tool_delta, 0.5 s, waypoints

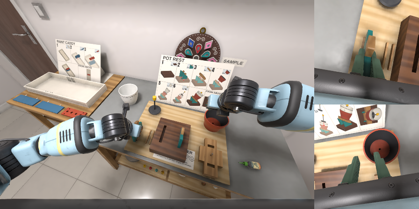R 261 397 346, 14 85 51, 97 -1 -25, 32. L -108 506 307, 15 86 48, 95 0 -30, 12. Base. Head 0 47. Camera 1345, 0 73 68, 100 0 0

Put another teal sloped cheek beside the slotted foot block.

R500500500 L512501479500499500488 B500500500
